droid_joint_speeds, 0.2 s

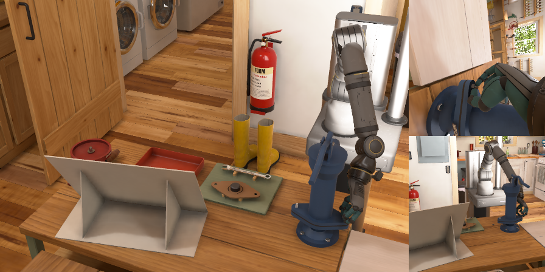R joints 6 29 29 121 68 -33 -96, 512 89 77, 20 -44 -88, 92 39 1, 3, tips 14 27 90, 15 49 90, 6 37 53. Torso joints 565. Base. Camera 1649 198 1035, -77 -36 -53, -41 91 -2

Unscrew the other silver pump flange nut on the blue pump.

[0.22, -0.02, 0.11, 0.10, -0.65, 0.18, -0.01, 1.00, 0.000, 0.000, 0.000, 0.000, 0.000, 0.000, 0.000, 0.000, 0.000, 0.001, 0.000, 0.000, 0.00]
